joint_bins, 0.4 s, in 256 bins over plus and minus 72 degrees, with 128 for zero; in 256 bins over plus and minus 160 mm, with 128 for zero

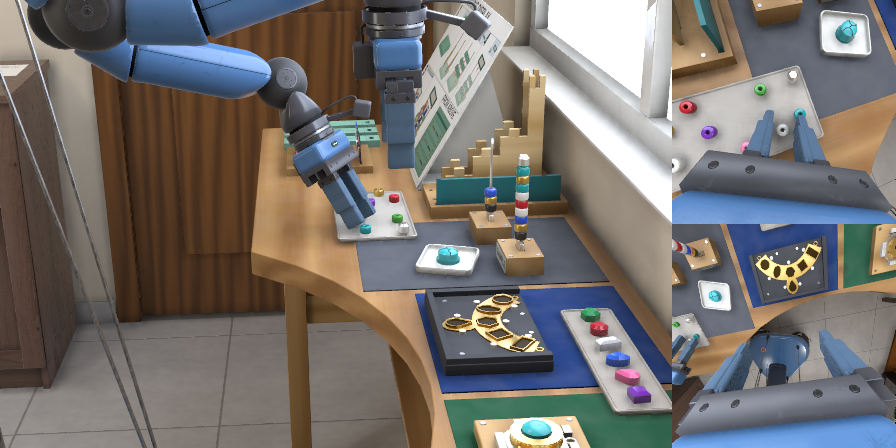R joints -24 30 76 0 -105 -172, 567 -2 227, 1 1 -100, 28 -96 0, 94. L joints 25 -11 86 24 -50 134, 442 307 26, 53 -9 -84, -17 -99 0, 30. Torso joints 830. Base. Camera 804 -1115 553, -25 90 -35, 97 26 -3

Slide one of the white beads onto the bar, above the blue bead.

128 128 128 128 128 128 255 128 128 128 128 128 128 1 128 128 128 128
